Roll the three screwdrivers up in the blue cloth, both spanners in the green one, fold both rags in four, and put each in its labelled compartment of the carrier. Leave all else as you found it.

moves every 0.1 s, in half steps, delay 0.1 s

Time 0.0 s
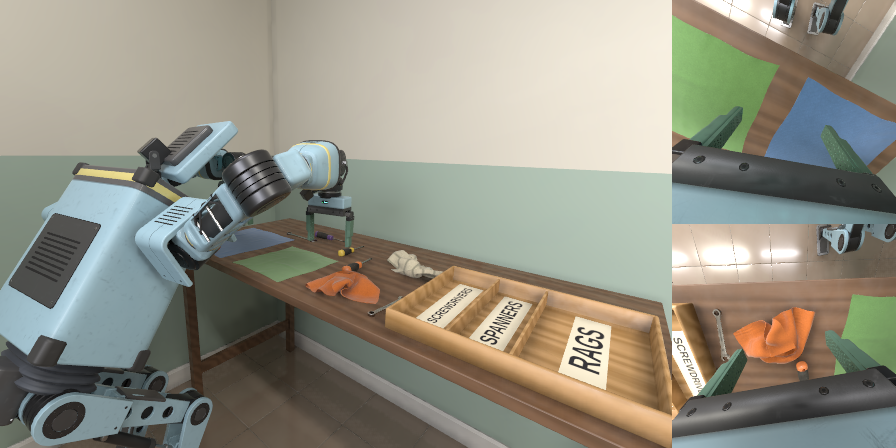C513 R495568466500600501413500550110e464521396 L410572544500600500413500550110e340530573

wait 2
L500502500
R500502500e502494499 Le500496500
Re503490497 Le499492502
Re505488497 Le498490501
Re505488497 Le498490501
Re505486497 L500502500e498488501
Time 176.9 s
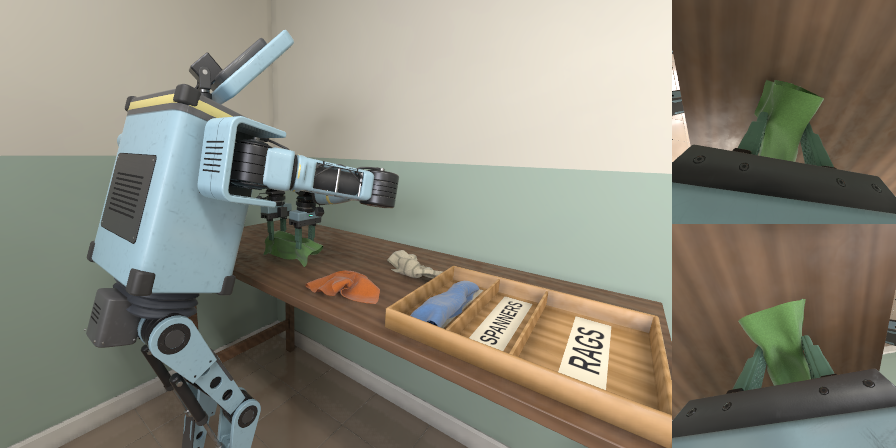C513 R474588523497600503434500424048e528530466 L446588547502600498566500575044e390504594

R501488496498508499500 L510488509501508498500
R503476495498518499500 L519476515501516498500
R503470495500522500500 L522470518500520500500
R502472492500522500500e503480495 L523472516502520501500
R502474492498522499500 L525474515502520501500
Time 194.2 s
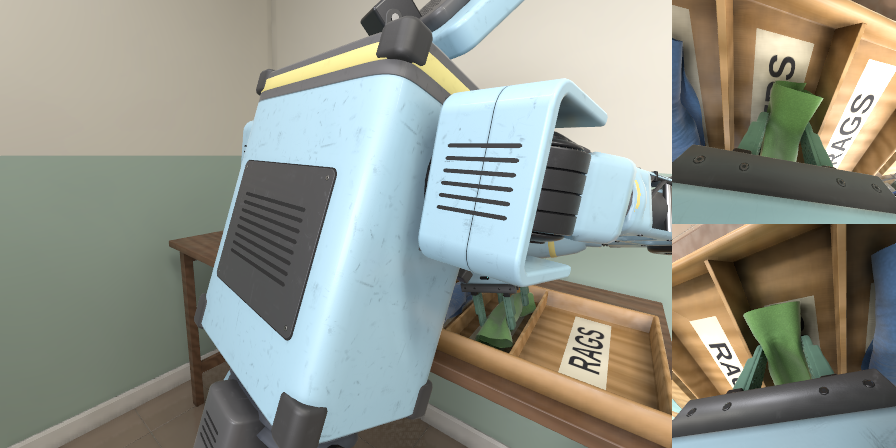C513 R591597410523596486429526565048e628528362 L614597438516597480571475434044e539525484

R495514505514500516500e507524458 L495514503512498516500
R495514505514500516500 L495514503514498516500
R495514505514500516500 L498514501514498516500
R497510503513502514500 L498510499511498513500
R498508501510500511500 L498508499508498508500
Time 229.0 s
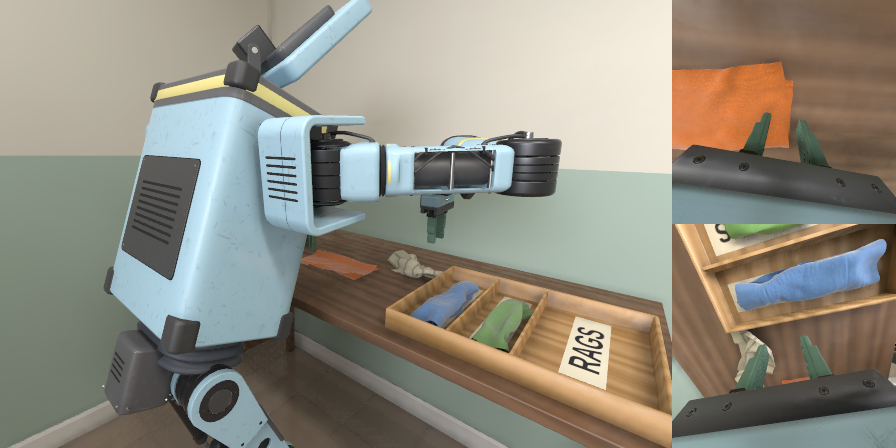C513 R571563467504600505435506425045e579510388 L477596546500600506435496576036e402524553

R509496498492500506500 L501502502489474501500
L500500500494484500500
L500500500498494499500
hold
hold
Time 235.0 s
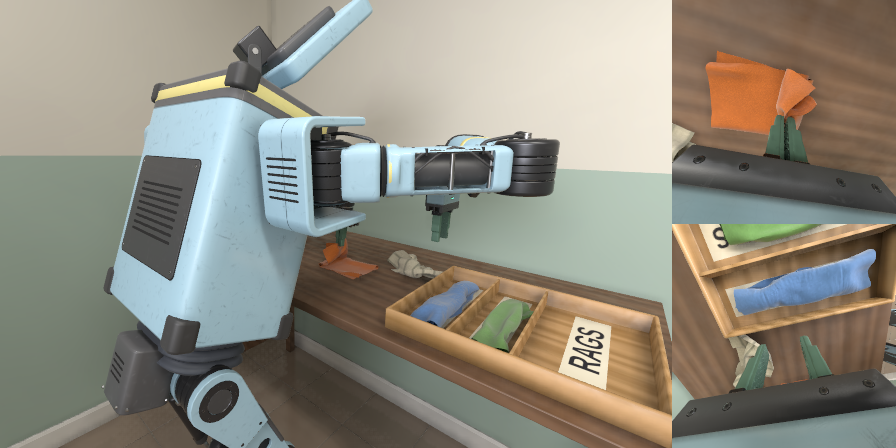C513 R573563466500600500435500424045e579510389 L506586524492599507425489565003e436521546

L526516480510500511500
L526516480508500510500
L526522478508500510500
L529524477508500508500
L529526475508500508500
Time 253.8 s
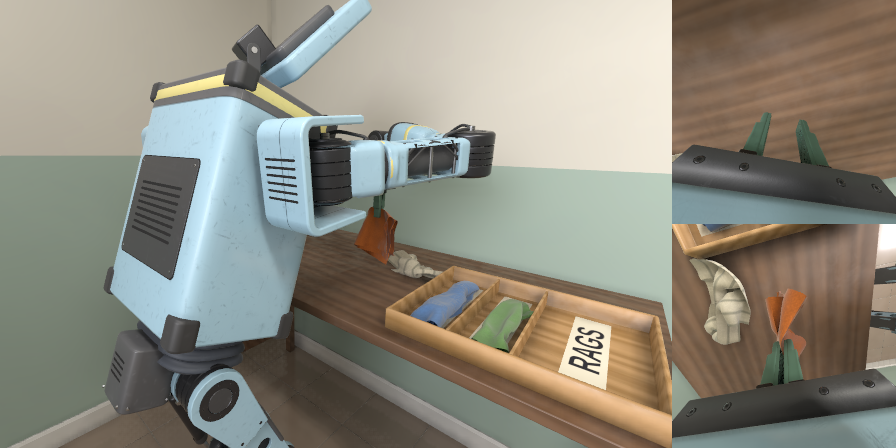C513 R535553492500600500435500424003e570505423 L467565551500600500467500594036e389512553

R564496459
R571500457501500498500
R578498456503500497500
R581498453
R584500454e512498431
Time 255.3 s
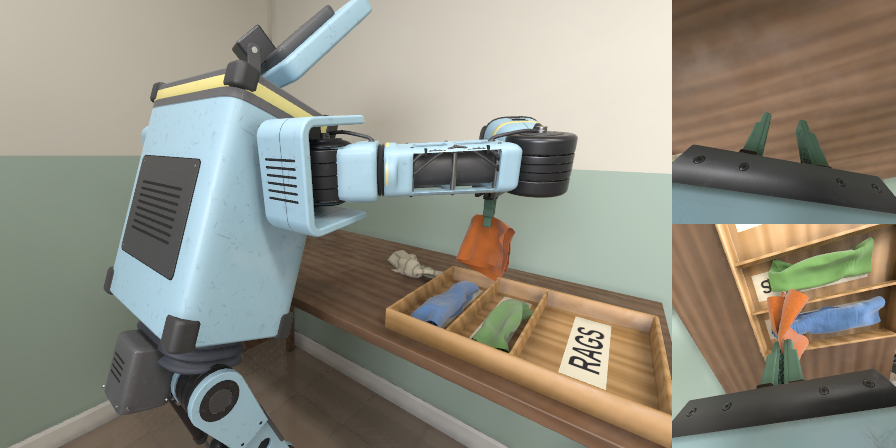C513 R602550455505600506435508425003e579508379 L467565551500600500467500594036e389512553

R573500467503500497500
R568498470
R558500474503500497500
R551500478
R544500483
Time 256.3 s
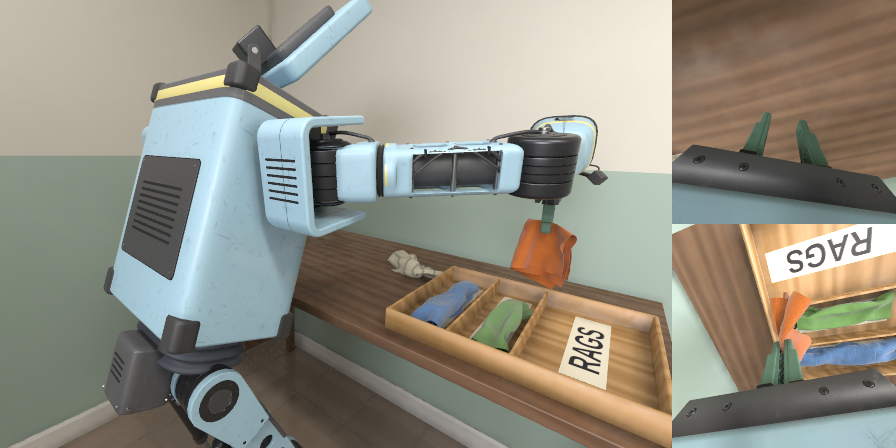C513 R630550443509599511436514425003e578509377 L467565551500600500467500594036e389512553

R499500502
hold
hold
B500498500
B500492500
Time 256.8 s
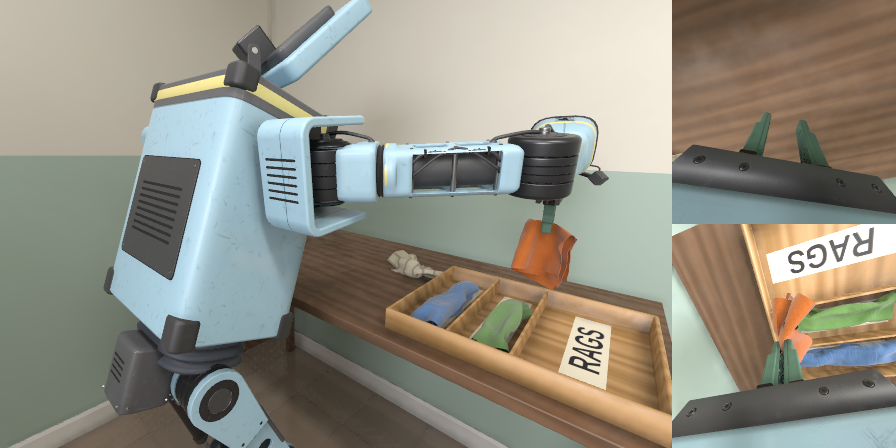C513 R630550443509599511436514425003e578509377 L467565551500600500467500594036e389512553

B500485500
B500478500
B500473500
B500470501
B500468501
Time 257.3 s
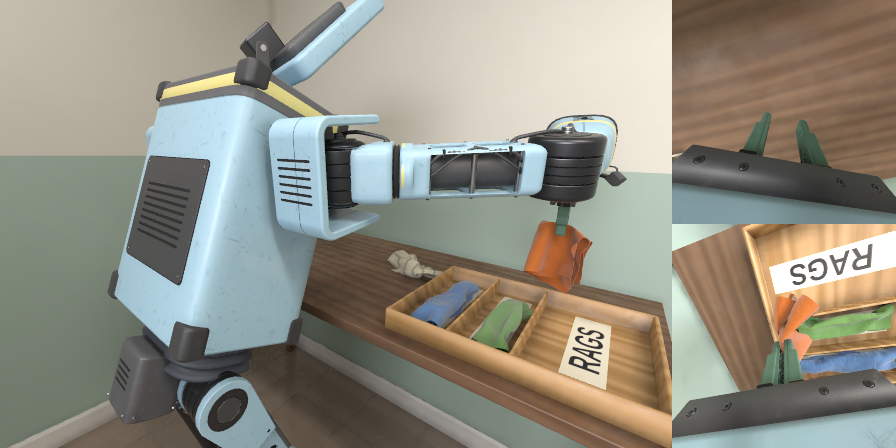C513 R637550437509599511436514425003e585509371 L474565545500600500467500594036e396512547

B501468500
B501470500
B500474500
B500479500
B500485500
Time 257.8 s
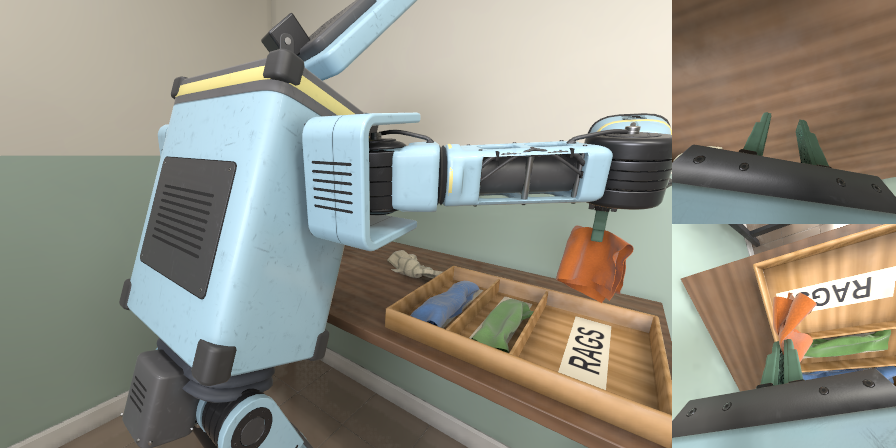C513 R650551426509599511436514425003e598509360 L487565534500600500467500594036e409512536

B500493500
hold
hold
hold
hold
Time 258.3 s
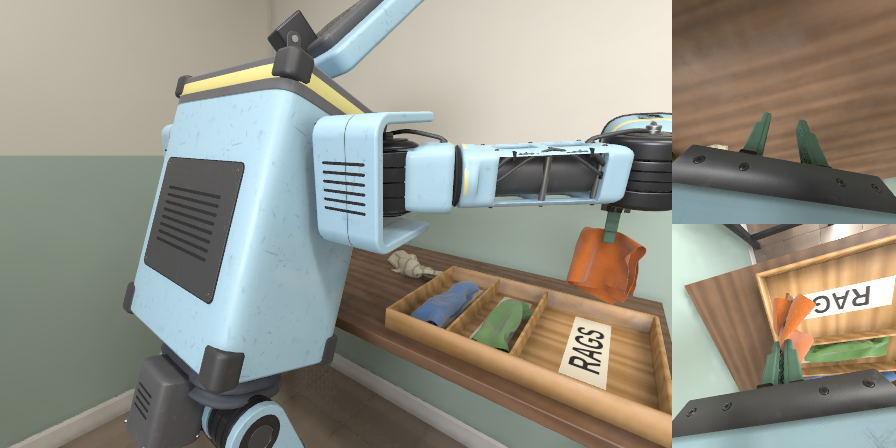C513 R652550424509599511436514425003e601509358 L489565532500600500467500594036e412512534

hold
hold
hold
hold
hold
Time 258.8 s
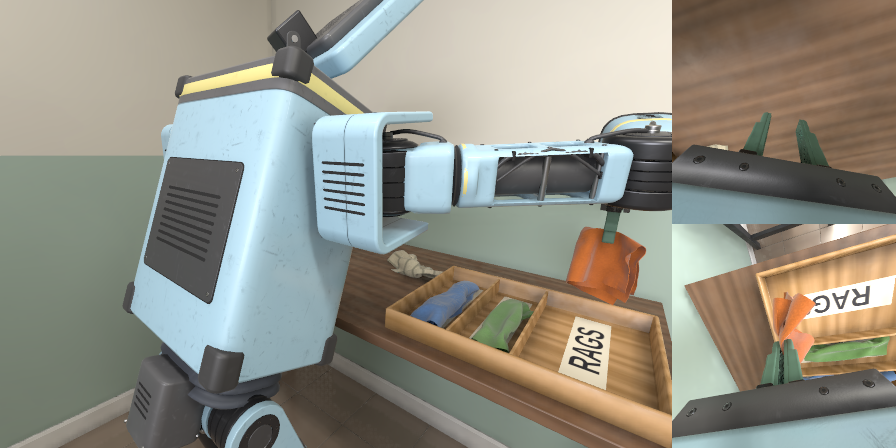C513 R652550424509599511436514425003e601509358 L489565531500600500467500594036e412512534

R475510471498500501500 L516502494500510500500
R449518441495500505500 L532506488502520499500
R444524431494500507500 L539508483502524499500
R448526437494500507500 L541508484502524499500
R454528447495500505500 L541508486503522497500
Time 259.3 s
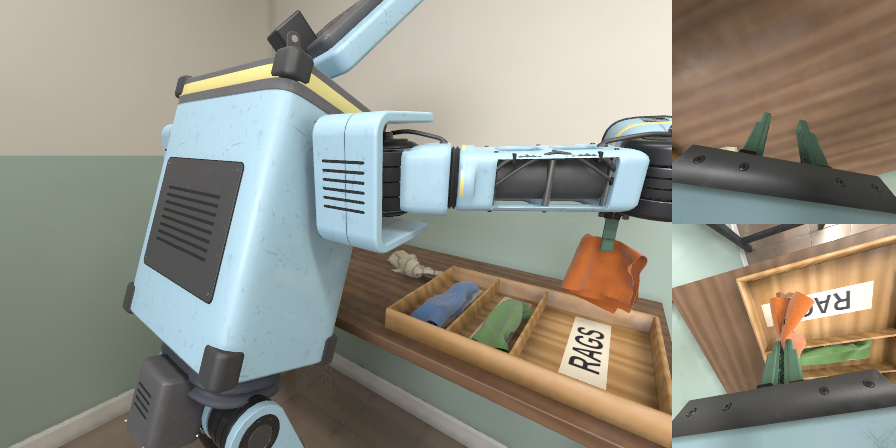C513 R644554414507599508435510424003e599511346 L495566529501600501478499598036e417513534

R459530452494502507500 L541510486503522497500
R462534455494500507500 L543510484502526499500
R467538458495500505500 L546510483502528499500
R473538468495500505500 L546512483505526497500
R481538478497500505500 L543512484505526497500
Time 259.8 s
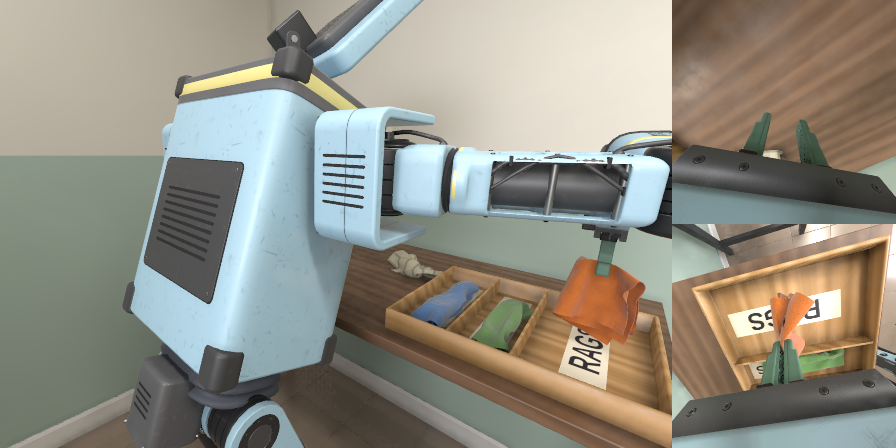C513 R633563401502600502435503424003e594514333 L507569525503600503502497600036e428515534

R495532495497500503500 L539512485502524499500e538498496
R507526506 L536510489502518499500
R516522519 L534510488504516499500
R522520526 L530512487504516499500
R523520529e514498533 L528512489502516499500
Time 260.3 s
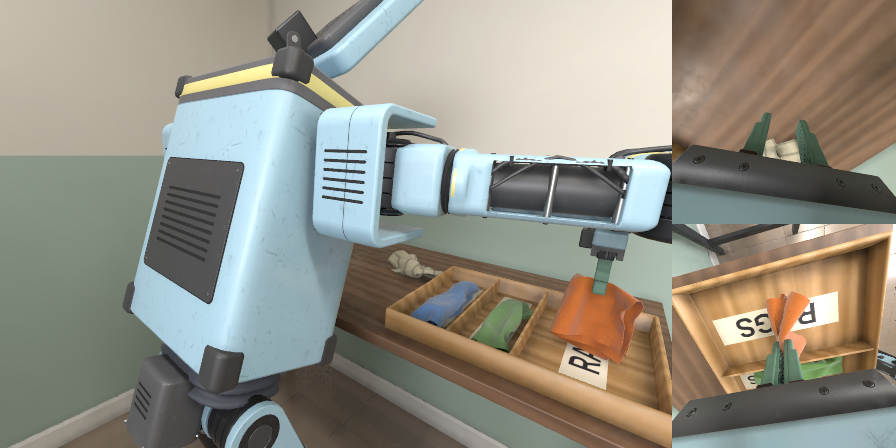C513 R633571400500600500434500424003e594515333 L517572521505600506522493597036e439515533

R523520529 L527512493502516499500
R524522527 L527512493502516499500
R523526525 L527510493502514499500
R521532522 L525512492502514499500
R519534522 L525512492504514499500
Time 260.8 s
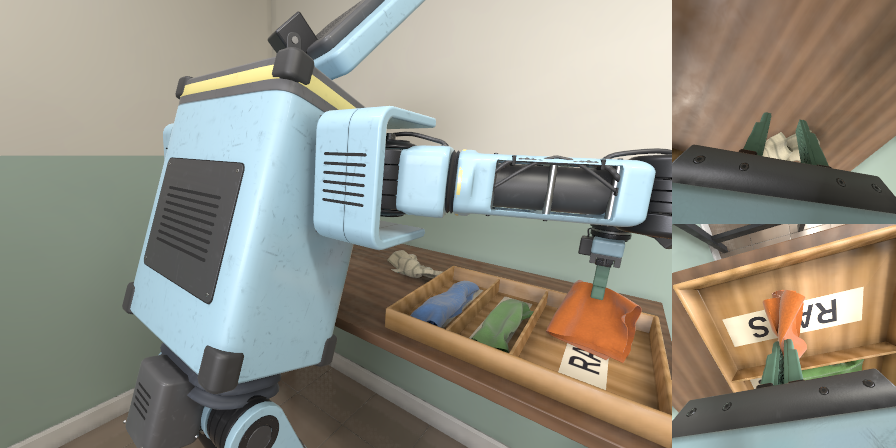C513 R639577408500600500435500424003e598516343 L525575519507599508536490593036e445517531

R519532523 L524510494504514499500
R521532524 L524510494502512499500
R521532524 L522512493502512501500
R521534524 L524512494502514501500
R522536526 L526512494502514501500
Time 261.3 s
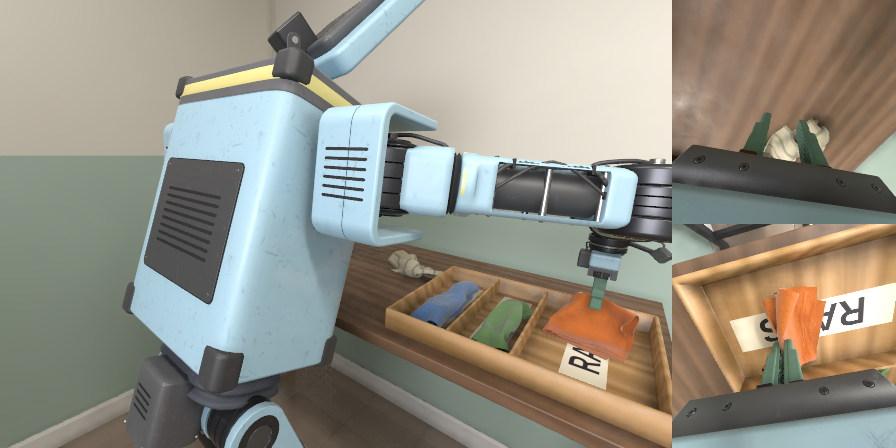C513 R645586414500600500434500424003e600520352 L532578517509599510547487587036e452519529

R524536527 L529514493502514501500e526500488
R525536529 L529514491502516501500
R525536529 L529512493502516501500
R521530524 L522512495501514502500
R514518516 L516508496501514502500
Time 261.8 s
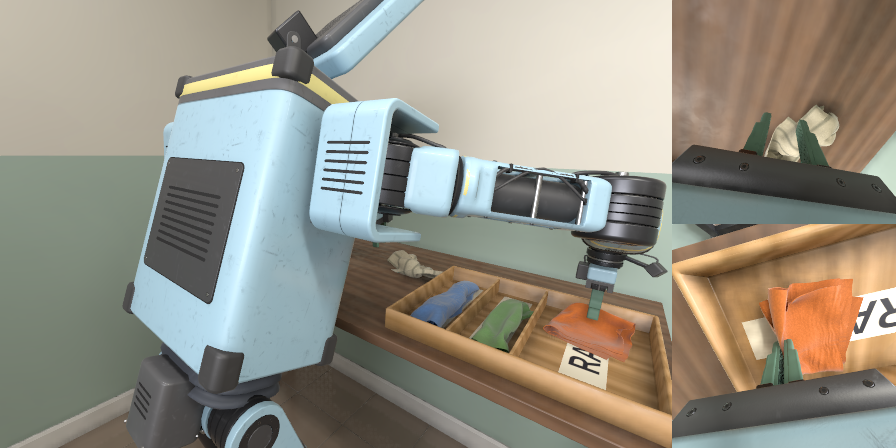C513 R651596422499600500435500424003e601525366 L539582515509599511559486579036e459520526

R506508508 L507504496
L502500499
hold
hold
R500504500500500500510
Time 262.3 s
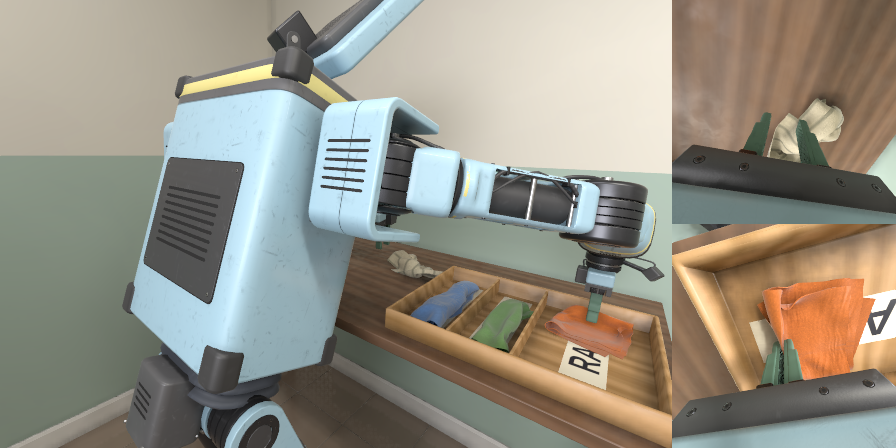C513 R653599424500600500434500424003e601527370 L542583514509599511564486575036e461520525

R502506501500500500511
hold
R500504500500500500508
R502504501
R503502503
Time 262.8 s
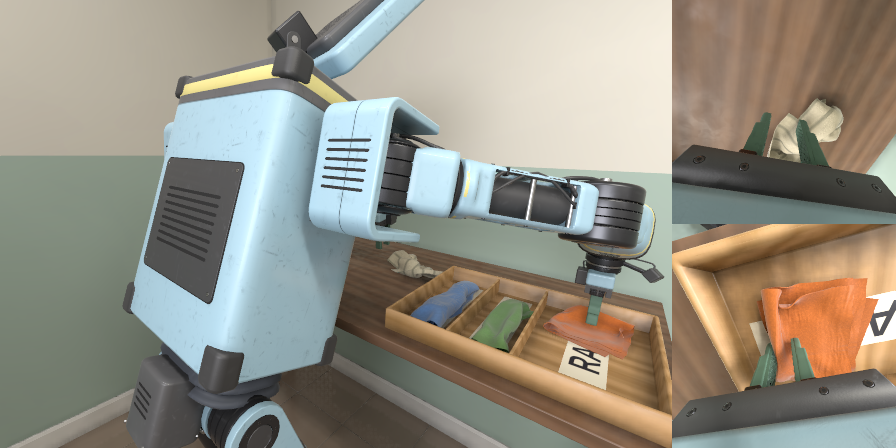C513 R653600424500600500434500424022e601527371 L542583515509599511564486575036e461520525

R506500508502500499500
R511500513503500497500
R512500516503500497500
R512498516503500497500
R508492508
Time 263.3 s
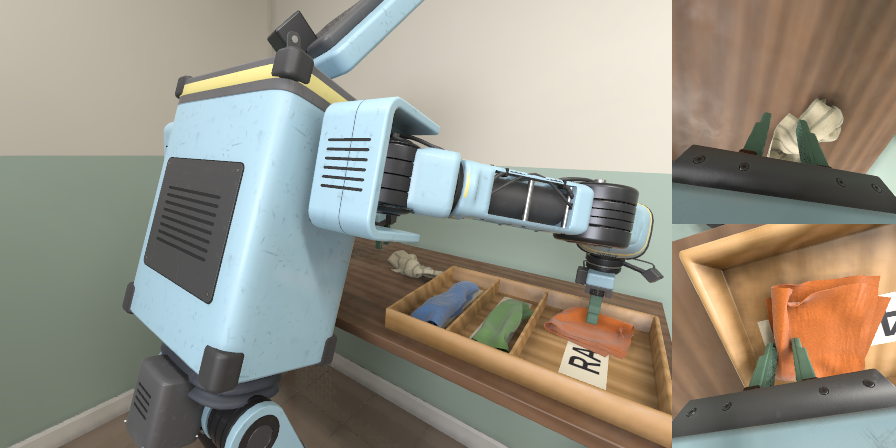C513 R655600427501600502435502424022e600528374 L542583515509599511564486575036e461520525

R501482502502500499500
R499468498502500499500
R495456495502500499504
R484440492e506464462
R470430488500500500508
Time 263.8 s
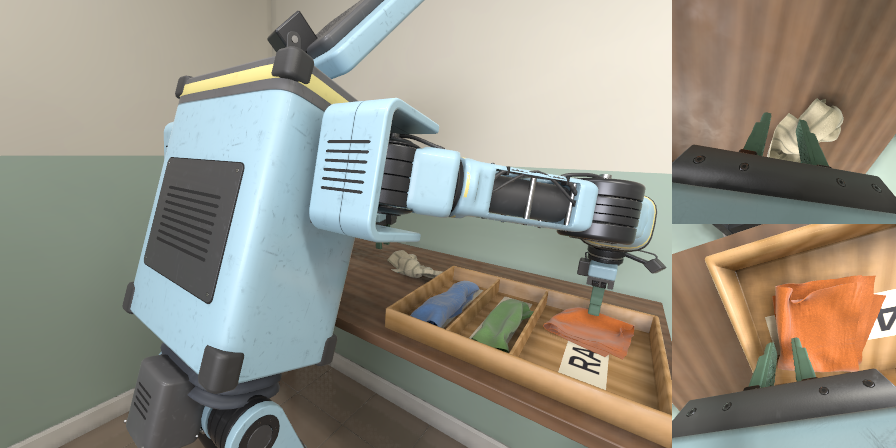C513 R656593427503600504435505425022e601525371 L542583515509599511564486575036e461520525

R465430485
R467444485
R481468493
R494490498
hold
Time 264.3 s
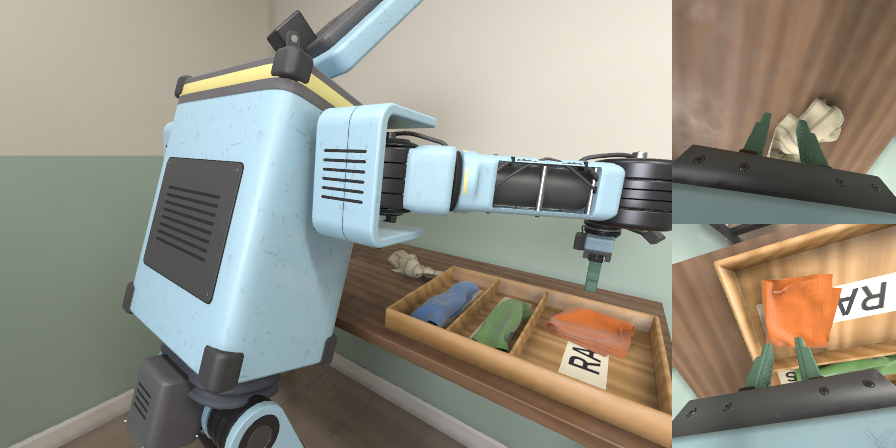C513 R648578424504600504435506425030e601517360 L541583514509599511564486575036e461520525

R500500500
R495498503
R473492526
R449486551501500498503
R438484562
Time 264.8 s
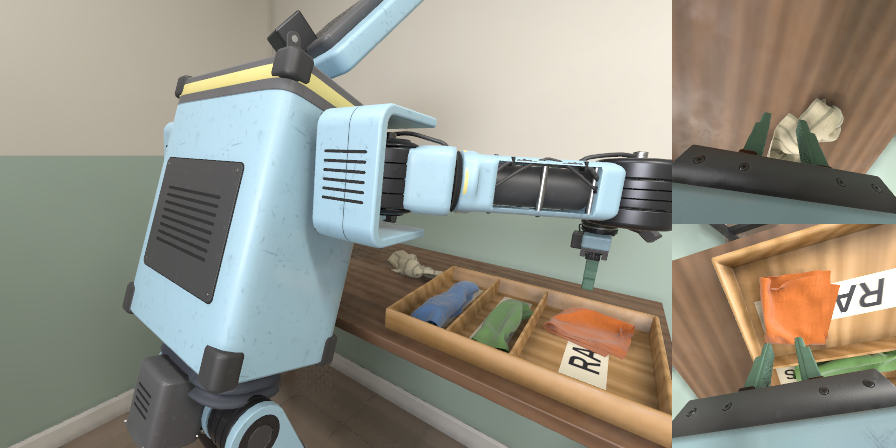C513 R646577426503600504435505425030e601517360 L542583514509599511564486575036e461520525

R436484562502500501500e502490525
R439488560e501488529
R441490559502500501503
R441496559
R443496560
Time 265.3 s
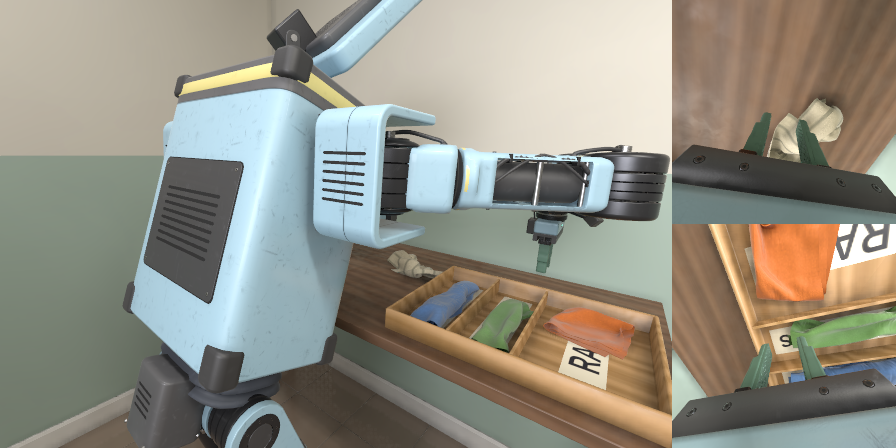C513 R629573443504600505435507425036e602515367 L542583514509599511564486575036e461520525

R440498563501500498500 L500500500
R439502567
R438506571e493498558
R437510574502500501500e490498563
R436510578e485504566
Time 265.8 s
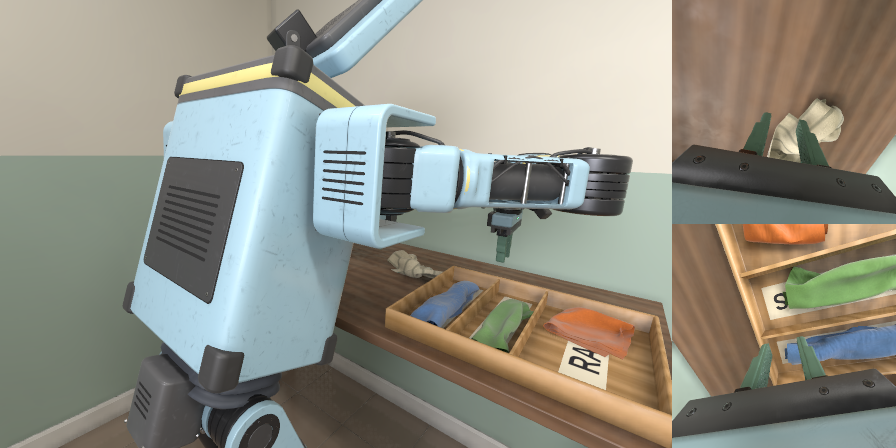C513 R612574460505600505435507425036e600516381 L542583514509599511564486575036e461520525

R434512578e481506574
R437514576502500499500
R441514576
R446512571
R451514562
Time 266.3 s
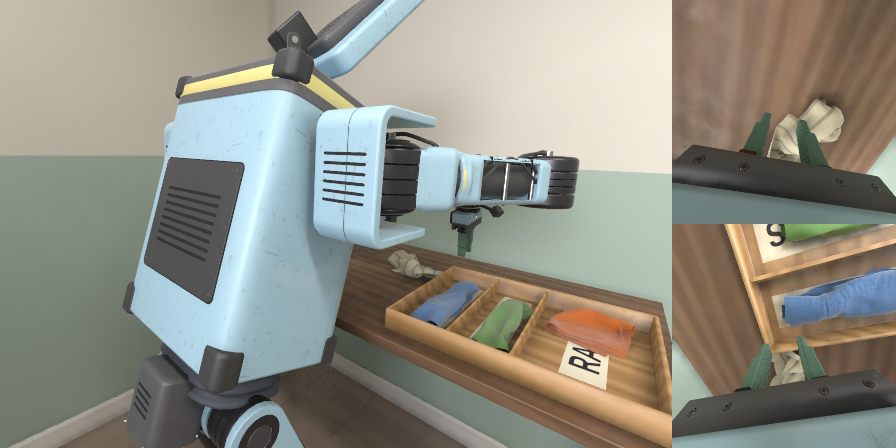C513 R595577482506600507435509425036e595518401 L542583515509599511564486575036e461520525

R457512553502500499500
R466510545e474500543
R477508531
R487504519
R494502509
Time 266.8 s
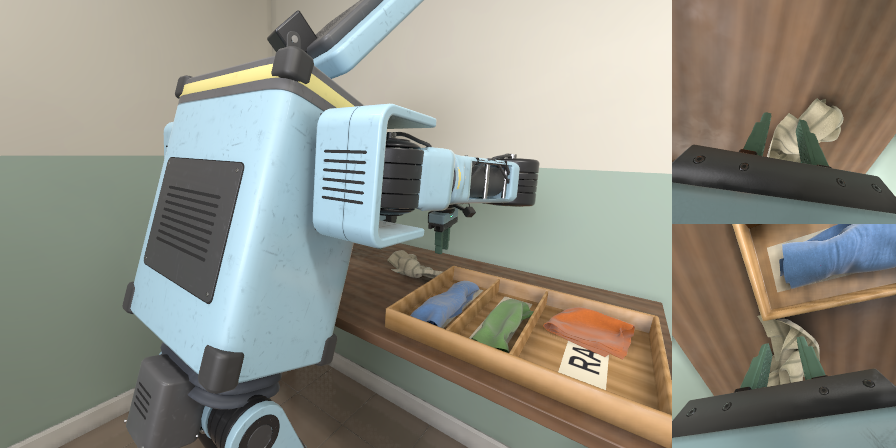C513 R584580495506600508435510425036e587519415 L542583515509599511564486575036e461520525

R497500503
hold
hold
L511510499498512501497
L521522497497522505496
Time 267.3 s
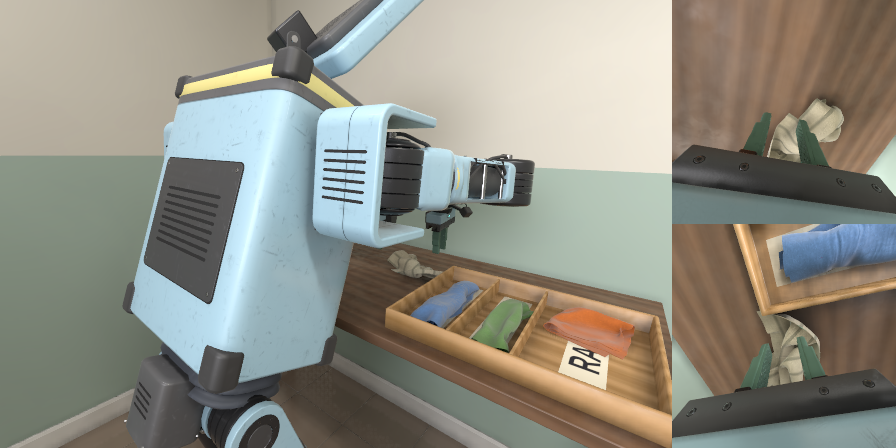C513 R583580496506599508435510425036e586520416 L542583514509599510565486575036e461520525

L526526496497526505500
L523524498495526505500
L519524497494526507500
L517526498497526505496
L517526498497526505500
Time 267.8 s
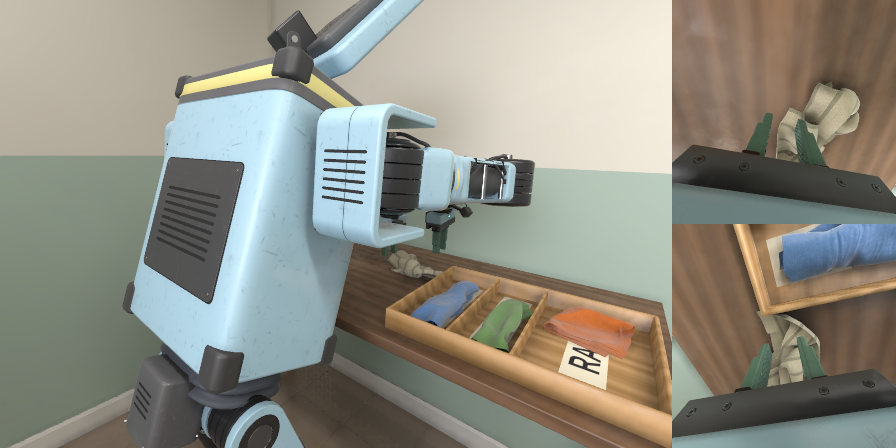C513 R583580496506599508435510425036e586520416 L548590514505600504582494557028e468525521

L515526498497526505500
L513524499497524505500
L510526501497522505500
L508530500497514503500
L506530502499506502497
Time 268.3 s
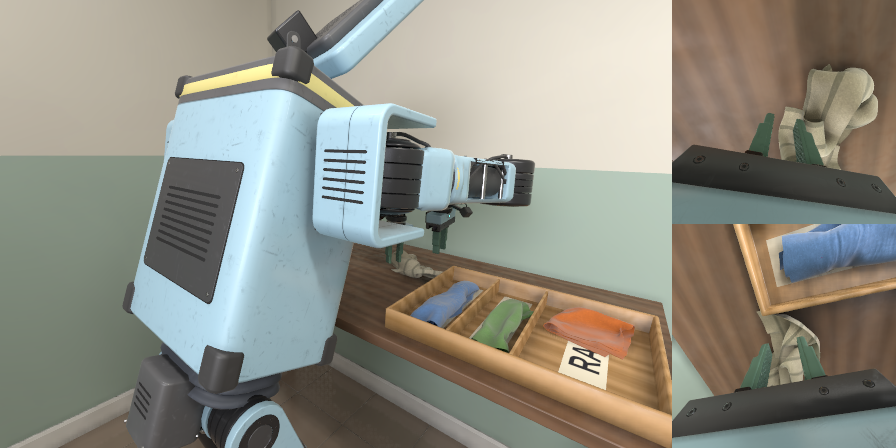C513 R583580496506599508435510425036e586520416 L552597514500600500593500537028e475529515

L504526501
L502520501
L502512501
hold
hold
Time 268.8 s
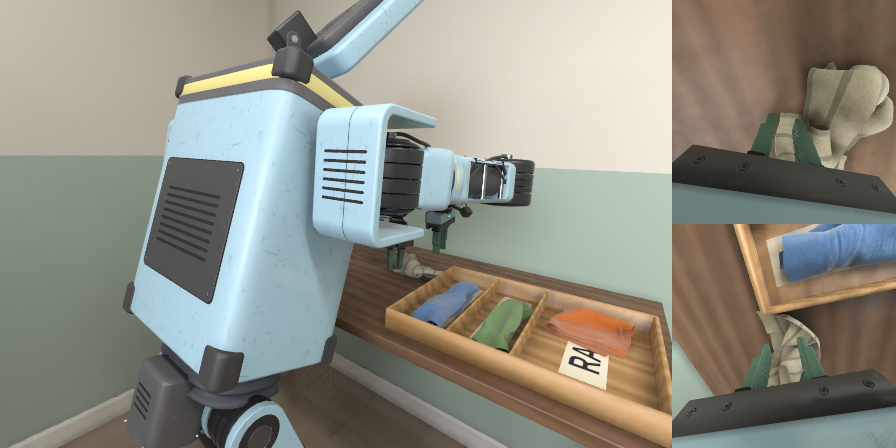C513 R583580496506599508435510425036e586520416 L553602514500600500593500536025e477532513

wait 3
L501508498
L501514498
L500514500
L500510500
L498512499
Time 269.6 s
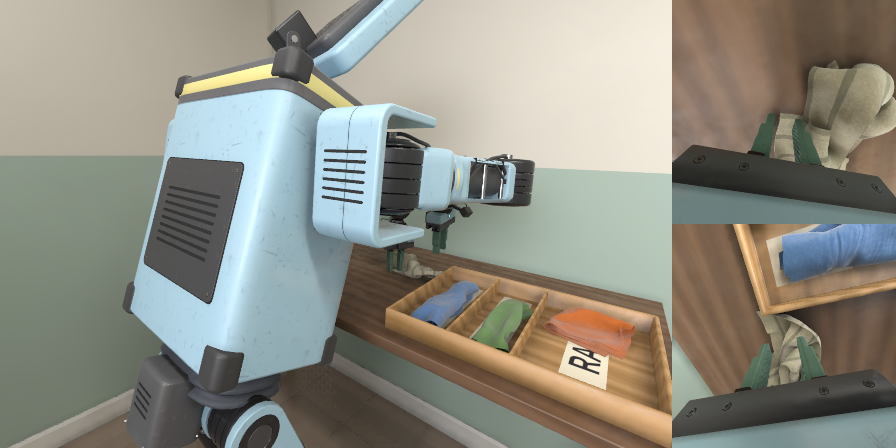C513 R583580496506599508435510425036e586520416 L553604514500600500593500536025e477533512

hold
hold
hold
hold
L500510500498500501495
hold
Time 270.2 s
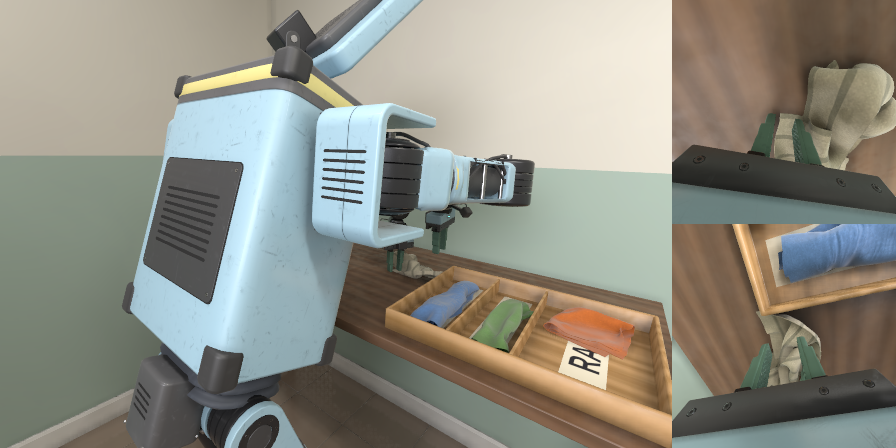C513 R583580496506599508435510425036e586520416 L553604514501600501593499536025e477533512

hold
hold
L498510499499500502495
hold
L498510499499500502495
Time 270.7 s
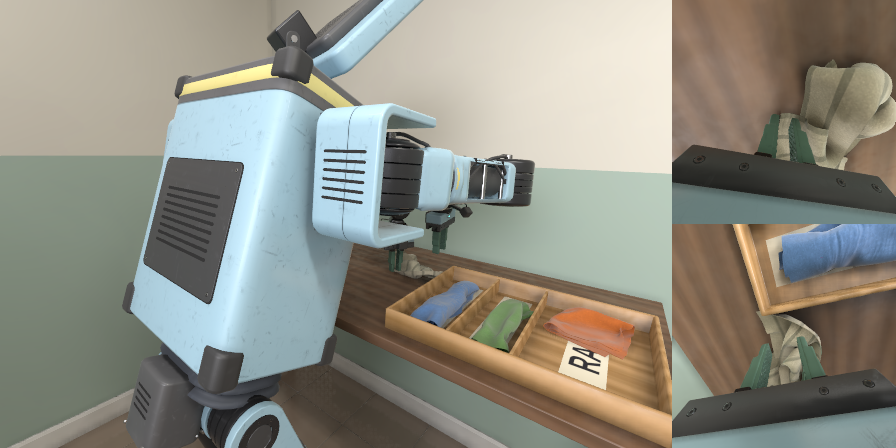C513 R583580496506599508435510425036e586520416 L553604514501600500593499536015e477533512

L500510500
L499510502499500502497
L501510502
L500510500499500502495
L500510500
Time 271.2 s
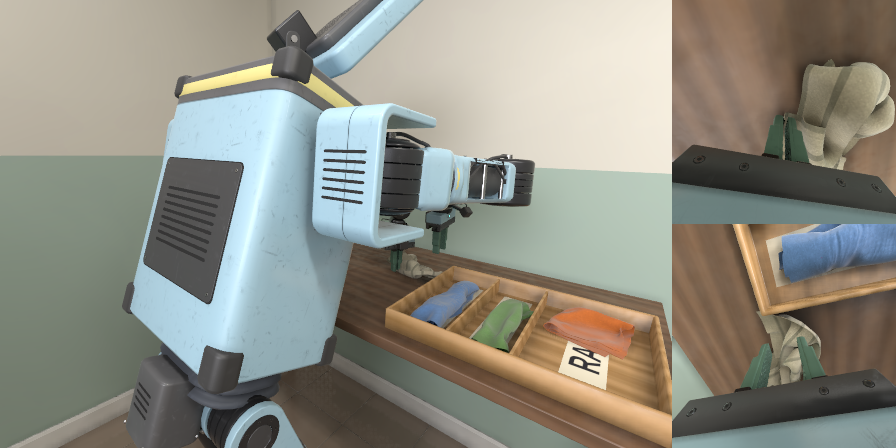C513 R583580496506599508435510425036e586520416 L554604514501600501593499536002e477533511

hold
hold
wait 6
L492494500498494501500e496488507
L485478500498488501500
L484464500500488500500
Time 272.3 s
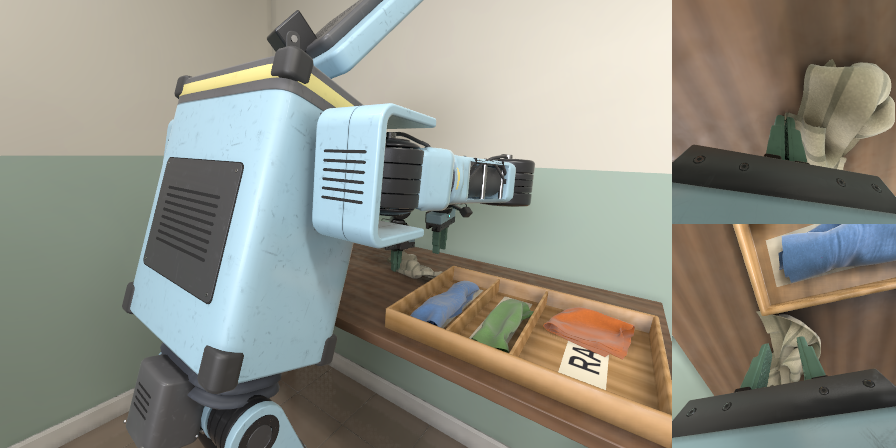C513 R583580496506599508435510425036e586520416 L553604514500600500593500537002e477533512

L480464497500488500500
L476468496500488500500
L474472495500486500500
L470474496500482500500
L462478494499480502500
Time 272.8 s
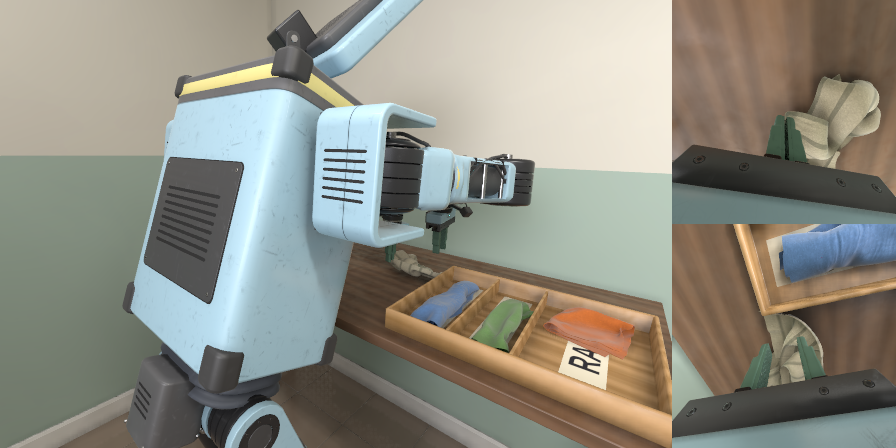C513 R584580496506599508435510425036e586520416 L547595513501600500588499548002e471527518

L454478492499478502500
L449478491500476500500
L443480489500476500500e449484530
L439482488500478500500e447484528
L441484489498478501500e448488524
